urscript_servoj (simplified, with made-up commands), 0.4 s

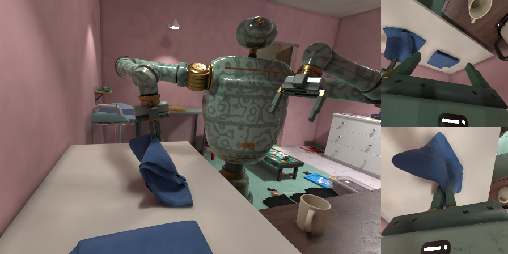R joints 63 99 -64 129 129 -96 44, 294 -395 1027, -5 17 -98, -26 95 18, 8. L joints 90 31 -66 129 113 -104 70, 383 21 1152, 27 -42 -86, 85 53 1, 110. Torso joints 368. Base. Camera 956 -344 1227, -97 10 -22, 8 99 7
right: servoj([1.1066, 1.7206, -1.1202, 2.2493, 2.2427, -1.6678, 0.7607])
right: rq_move(238)
left: servoj([1.5638, 0.5435, -1.1478, 2.2480, 1.9680, -1.8158, 1.2279])
left: rq_move(0)
set_torso([0.368])
set_base([0.000, 0.000, 0.0000])

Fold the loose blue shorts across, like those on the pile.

right: servoj([1.1374, 1.6381, -0.9957, 2.1625, 2.3824, -1.8616, 0.9175])
right: rq_move(241)
